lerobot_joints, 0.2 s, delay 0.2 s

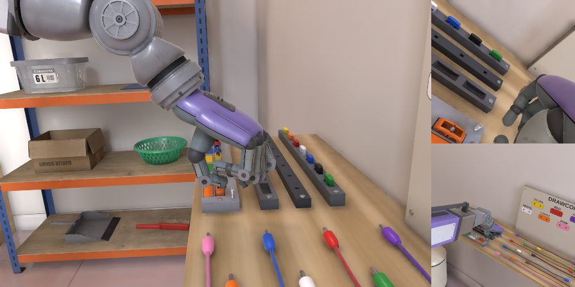R joints -12 74 71 -3 -39 6, 668 144 36, -3 0 -100, 99 14 -3, 0, tips 17 34 104, 18 62 105, 6 36 87, -9 31 78, -18 32 70. Torso joints 697. Base. Camera 740 -242 212, -22 94 -28, 98 21 -5
{"j1.pos": -12.3, "j2.pos": 73.6, "j3.pos": 70.9, "j4.pos": -3.4, "j5.pos": -38.6, "j6.pos": 6.0, "grip.pos": 0, "thumb_x.pos": 17.3, "thumb_y.pos": 33.8, "thumb_z.pos": 104.4, "index_x.pos": 18.3, "index_y.pos": 61.9, "index_z.pos": 104.5, "middle_x.pos": 6.4, "middle_y.pos": 36.1, "middle_z.pos": 86.6, "ring_x.pos": -8.7, "ring_y.pos": 31.3, "ring_z.pos": 78.3, "little_x.pos": -18.2, "little_y.pos": 32.2, "little_z.pos": 70.2, "t1.pos": 696.5, "forward.pos": 0.0, "left.pos": 0.0, "turn_left.pos": 0.0}

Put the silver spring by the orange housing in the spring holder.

{"j1.pos": -14.4, "j2.pos": 72.8, "j3.pos": 73.4, "j4.pos": -5.5, "j5.pos": -37.9, "j6.pos": 9.3, "grip.pos": 0, "thumb_x.pos": 17.3, "thumb_y.pos": 35.8, "thumb_z.pos": 103.9, "index_x.pos": 18.3, "index_y.pos": 60.3, "index_z.pos": 104.0, "middle_x.pos": 6.3, "middle_y.pos": 35.7, "middle_z.pos": 85.7, "ring_x.pos": -8.9, "ring_y.pos": 31.6, "ring_z.pos": 77.2, "little_x.pos": -17.8, "little_y.pos": 32.4, "little_z.pos": 70.9, "t1.pos": 696.5, "forward.pos": 0.1, "left.pos": 0.0, "turn_left.pos": 0.0}
